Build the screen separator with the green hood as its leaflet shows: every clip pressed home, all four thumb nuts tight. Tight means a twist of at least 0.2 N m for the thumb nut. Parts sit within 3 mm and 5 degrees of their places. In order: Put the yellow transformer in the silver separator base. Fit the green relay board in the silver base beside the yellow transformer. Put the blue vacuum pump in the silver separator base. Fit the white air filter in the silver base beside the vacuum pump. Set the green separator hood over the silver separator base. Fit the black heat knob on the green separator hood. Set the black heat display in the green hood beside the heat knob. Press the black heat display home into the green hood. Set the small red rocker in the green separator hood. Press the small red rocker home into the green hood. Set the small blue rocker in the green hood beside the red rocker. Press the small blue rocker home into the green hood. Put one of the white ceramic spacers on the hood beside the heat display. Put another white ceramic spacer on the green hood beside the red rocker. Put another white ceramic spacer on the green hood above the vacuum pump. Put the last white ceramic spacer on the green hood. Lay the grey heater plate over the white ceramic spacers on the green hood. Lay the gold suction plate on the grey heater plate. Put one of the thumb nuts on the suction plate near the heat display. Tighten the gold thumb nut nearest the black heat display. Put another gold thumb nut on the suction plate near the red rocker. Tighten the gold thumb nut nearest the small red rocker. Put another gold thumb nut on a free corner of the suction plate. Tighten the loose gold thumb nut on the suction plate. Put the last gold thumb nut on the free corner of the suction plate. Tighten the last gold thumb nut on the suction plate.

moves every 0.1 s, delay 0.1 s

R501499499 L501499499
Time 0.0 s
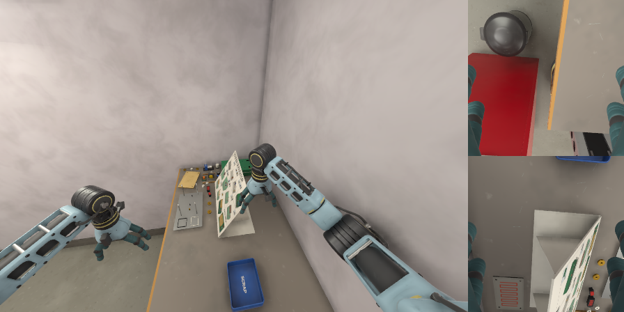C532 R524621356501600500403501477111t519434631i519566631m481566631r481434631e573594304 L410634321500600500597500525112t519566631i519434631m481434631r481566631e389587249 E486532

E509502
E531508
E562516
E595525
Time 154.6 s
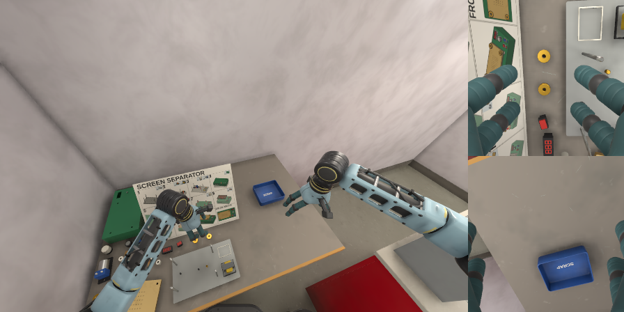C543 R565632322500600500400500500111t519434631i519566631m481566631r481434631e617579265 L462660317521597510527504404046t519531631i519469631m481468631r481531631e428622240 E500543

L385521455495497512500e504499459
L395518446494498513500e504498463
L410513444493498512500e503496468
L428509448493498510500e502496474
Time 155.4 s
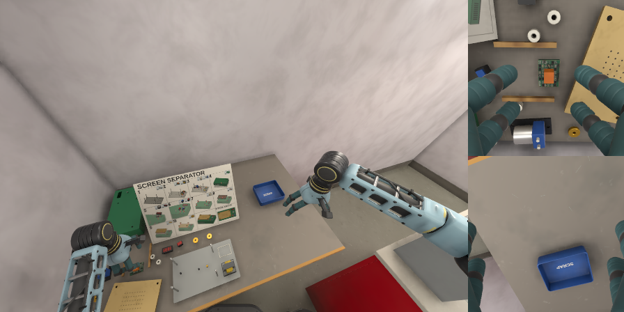C543 R566632322500600500400500500111t519434631i519566631m481566631r481434631e617579266 L406669292502600502531501405046t519531631i519469631m481468631r481531631e431621219 E500543

hold
L499500499
hold
hold
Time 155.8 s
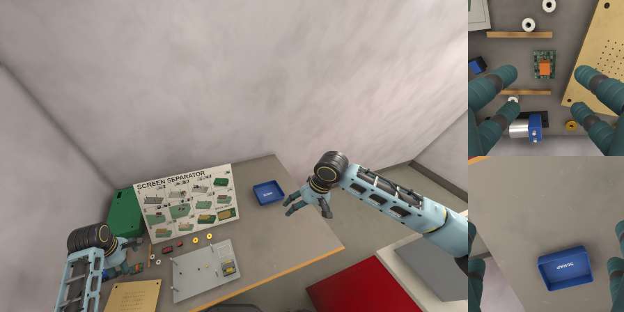C543 R565632322501600500400501500111t519434631i519566631m481566631r481434631e617579265 L404669290501600500531500405046t519531631i519469631m481468631r481531631e430621219 E500543

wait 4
L500501499t500499500i500501500m500501500
L500510499t500495500i500505500m500505500r500496500
L500520499
L500528499r500496500
L501531499501500501500t500497500i500504500m500504500r500496500
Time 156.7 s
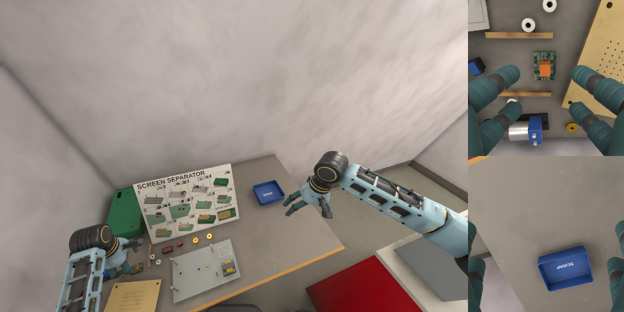C543 R565632322500600500400500500111t519434631i519566631m481566631r481434631e617579265 L404672290501600500531500405040t519527631i519472631m481471631r481529631e430621219 E500543

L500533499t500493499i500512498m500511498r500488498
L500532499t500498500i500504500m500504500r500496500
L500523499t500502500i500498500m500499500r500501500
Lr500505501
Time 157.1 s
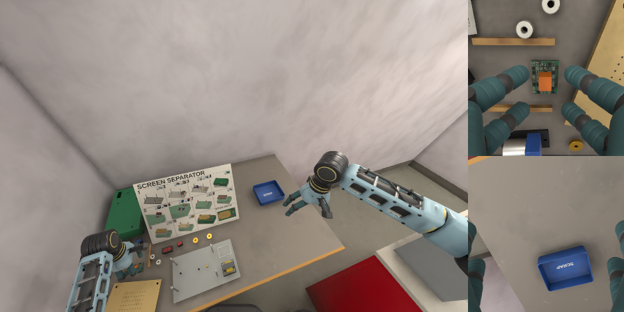C543 R565632322500600500400500500111t519434631i519566631m481566631r481434631e617579265 L404683290500600500531500405027t519523631i519479630m481478630r481521630e432621219 E500543

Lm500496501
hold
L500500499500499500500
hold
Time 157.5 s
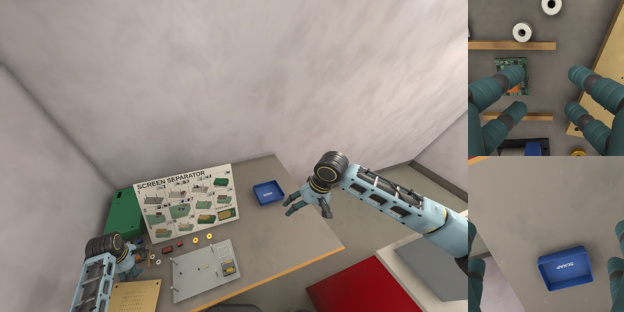C543 R565632322501600500400501500111t519434631i519566631m481566631r481434631e617579265 L404685290500600500531500405035t519526631i519474631m481474631r481525631e432621219 E500543

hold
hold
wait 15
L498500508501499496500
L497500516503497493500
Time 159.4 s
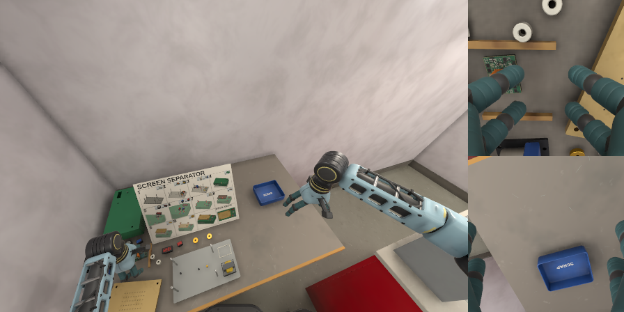C543 R565632322501600500400501500111t519434631i519566631m481566631r481434631e617579265 L404685290500600500532500405035t519526631i519474631m481474631r481526631e432621219 E500543

L496500523504496490500
L496500525504495489500
L496500526504495489500
L496500524504495490500
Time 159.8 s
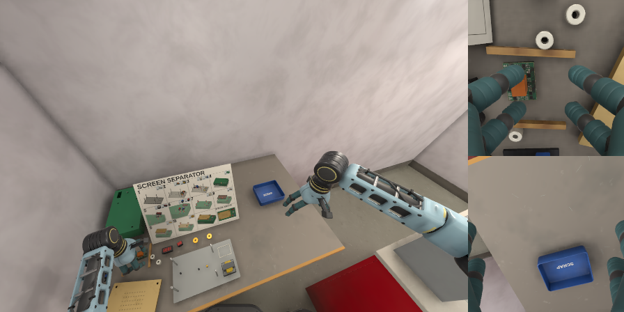C543 R565632322500600500400500500111t519434631i519566631m481566631r481434631e617579265 L403686297509600504536500407036t519526631i519474631m481474631r481526631e430622225 E500543

L497500517503497493500
L498499509502498496500
hold
hold
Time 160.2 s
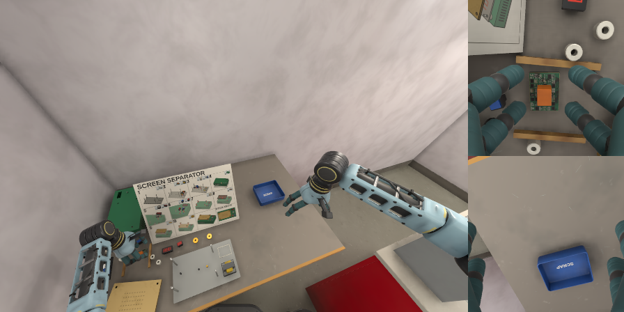C543 R566632322501600500400501500111t519434631i519566631m481566631r481434631e617579265 L402686303518598507540500408036t519526631i519474631m481474631r481526631e428622232 E500543

hold
hold
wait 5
L500501499
L500503499
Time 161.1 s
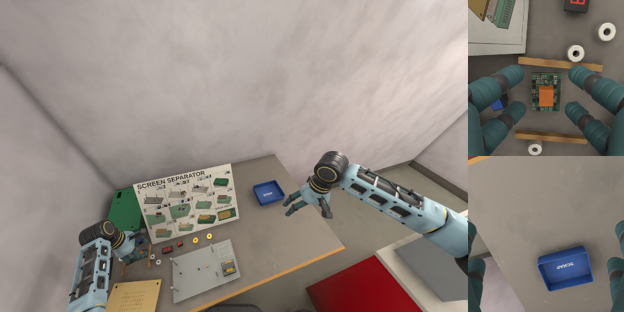C543 R565632322501600500400501500111t519434631i519566631m481566631r481434631e617579265 L402686304518598508540500408036t519526631i519474631m481474631r481526631e428622232 E500543

L500506499
L500507499
L500507499
L500507499
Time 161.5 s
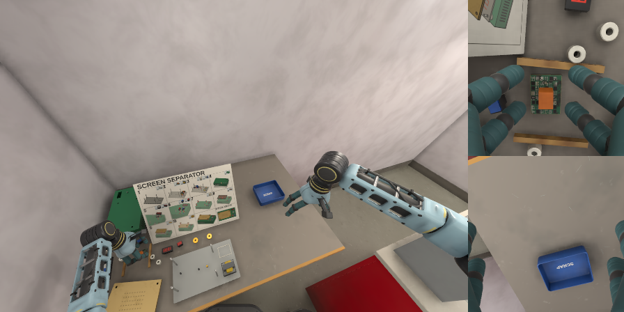C543 R565632322501600500400501500111t519434631i519566631m481566631r481434631e617579265 L402688304518598508540500408036t519526631i519474631m481474631r481526631e428622232 E500543

L501507499
L501507499
L500507499
L500507499
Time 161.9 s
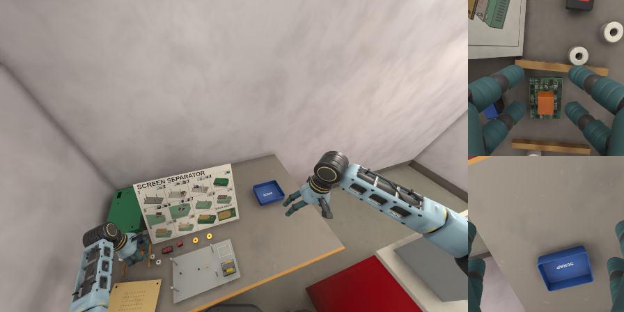C543 R565632322501600500400501500111t519434631i519566631m481566631r481434631e617579265 L403690304518598508540500408036t519526631i519474631m481474631r481526631e428622233 E500543

L500507499500499499500
L500507498
L500507498
L499506498
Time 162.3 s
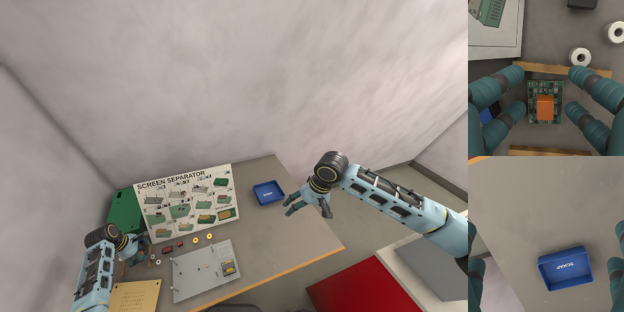C543 R565632322501600500400501500111t519434631i519566631m481566631r481434631e617579265 L403693303519598508541499409036t519526631i519474631m481474631r481526631e428622233 E500543

L499503499
hold
hold
Lt500497501i500503501m500504500r500497500
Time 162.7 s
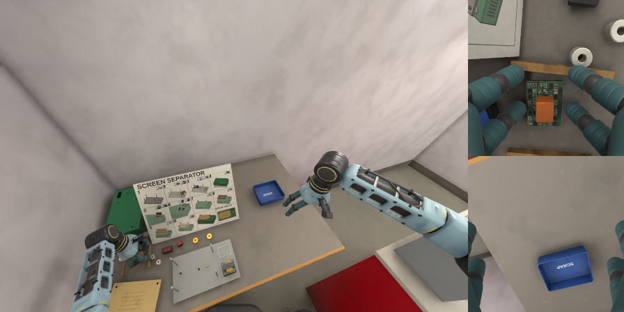C543 R565632322500600500400500500111t519434631i519566631m481566631r481434631e617579265 L402693303519598508541499409035t519526631i519474631m481474631r481526631e428622234 E500543

Lt500489500i500511500m500512500r500488500
Lt500489500i500511500m500512500
Lt500488500i500512500m500512500r500488500
Lt500497499i500505498m500506498r500495498
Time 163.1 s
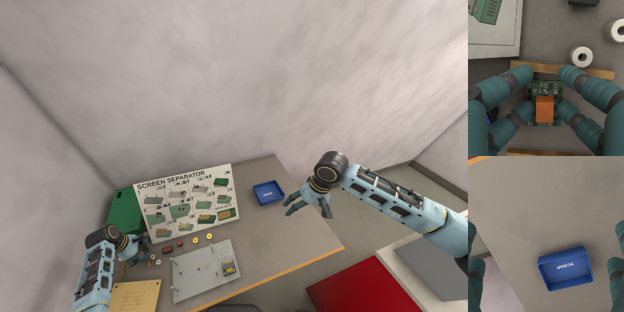C543 R565632322501600500400501500111t519434631i519566631m481566631r481434631e617579265 L402694303519598508541499409014t519515631i519484631m481483632r481517632e428622234 E500543

Lt500494497i500511496m500513495r500488495
Lt500491495i500516492m500520490r500480490
Lt500490495i500517492m500523489r500477489
Li500511494
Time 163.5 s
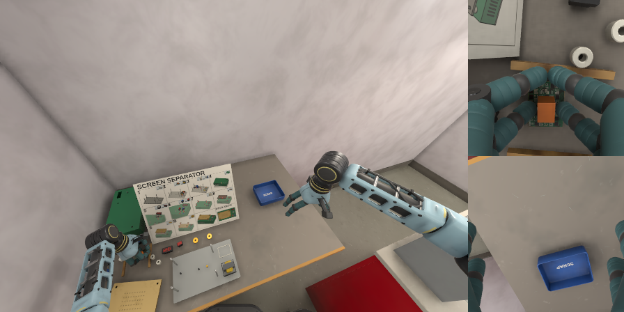C543 R565632322501600500400501500111t519434631i519566631m481566631r481434631e617579265 L402694303519598508541499409000t519508628i519495627m481484632r481517631e428622234 E500543

hold
Lt500495498
hold
Li500508496
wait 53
L500495499
L500490499
L500486499
L500484499
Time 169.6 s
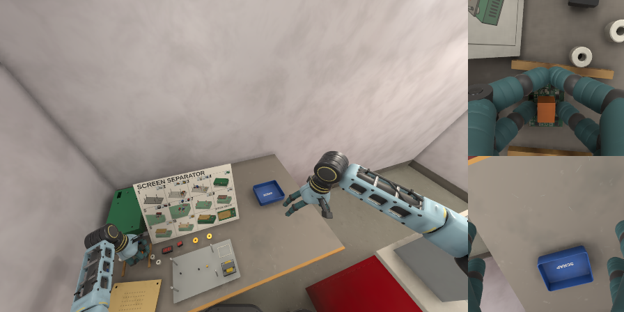C543 R565632322501600500400501500111t519434631i519566631m481566631r481434631e617579265 L402692303519598508541499409000t519508628i519496626m481484632r481517631e428622233 E500543

L502476498
L504468497
L506461496
L506457495
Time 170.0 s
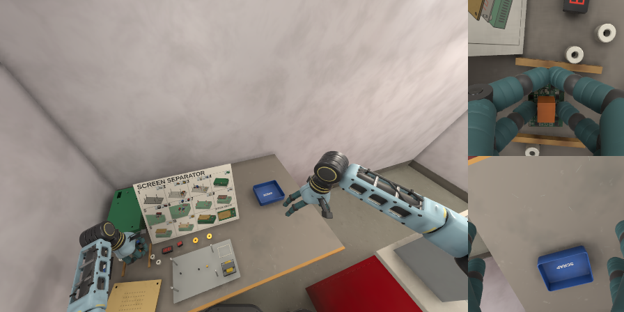C543 R566632322501600500400501500111t519434631i519566631m481566631r481434631e617579265 L403685303519598508541500409000t519508628i519496626m481484632r481517631e429622231 E500543

L506456495e503501496
L506457495
L504469496
hold
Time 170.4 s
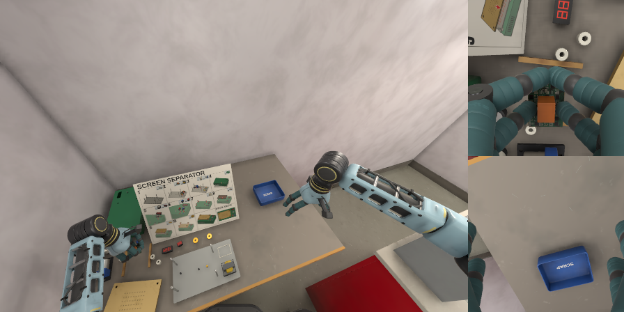C543 R565632322501600500400501500111t519434631i519566631m481566631r481434631e617579265 L405671302518598508541500409000t519508628i519496626m481484632r481517631e430622229 E500543

hold
L500498499
hold
hold
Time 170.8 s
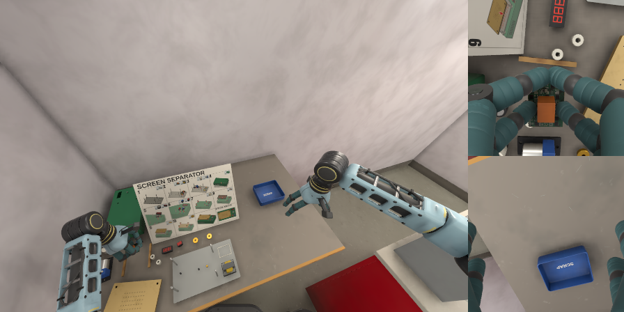C543 R565632322501600500400501500111t519434631i519566631m481566631r481434631e617579265 L406667301519598508541499409000t519508628i519496626m481484632r481517631e430622229 E500543

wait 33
L503500500
L513500506500501500500
L530501515e503501506
L552502524499502499500e505501510
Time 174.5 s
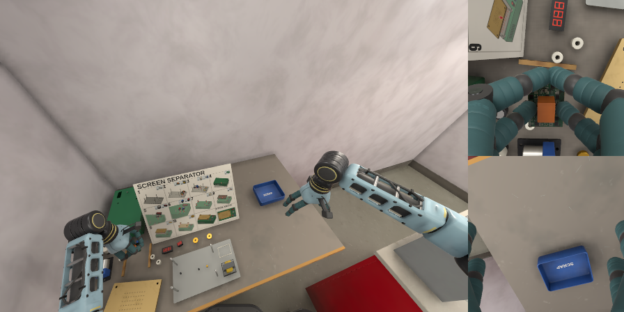C543 R566632322501600500400501500111t519434631i519566631m481566631r481434631e617579265 L408667302519598507540499408000t519508628i519496626m481484632r481517631e430622229 E500543

L574501530499502498500e506501514
L594500530498502498500e509502517
L610497526499503499500e511502519
L620495517500504499500e513501519
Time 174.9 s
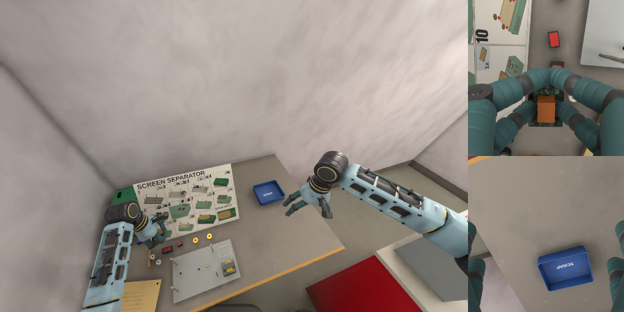C543 R565632322501600500400501500111t519434631i519566631m481566631r481434631e617579265 L436668313520598505538497407000t519508628i519496626m481484632r481517631e433623235 E500543

L623493506501504499500e513501519
L618492493501504499500e513500517
L607492483502503500500e511500515
L590493476502503499500e509500512
